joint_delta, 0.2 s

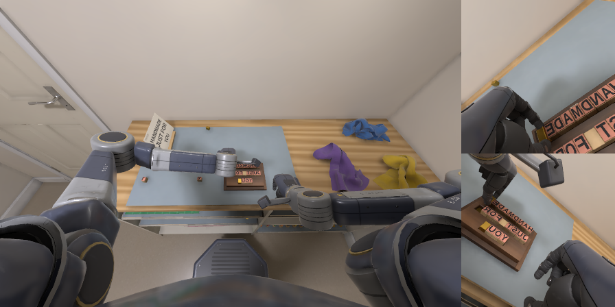R joints 62 77 -132 140 10 -77 97, 316 -170 110, 0 0 -100, 100 0 0, 16, tips 15 25 124, 15 69 125, 7 44 75, -10 40 66, -21 39 60. L joints 16 69 -109 95 26 -75 97, 473 -2 56, 3 0 -100, -100 0 -3, 7, tips 15 -30 124, 16 -60 125, 6 -45 63, -11 -43 56, -22 -42 51. Torso joints 663. Base. Head 0 54. Camera 106 -1 664, 58 0 -82, 0 -100 0

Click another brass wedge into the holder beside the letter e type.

Rt500500500i500500500m500499500r500500500l500500500 L500496497496495503502493t501494498i500505499r500500500l501501501 B500500500 E500500
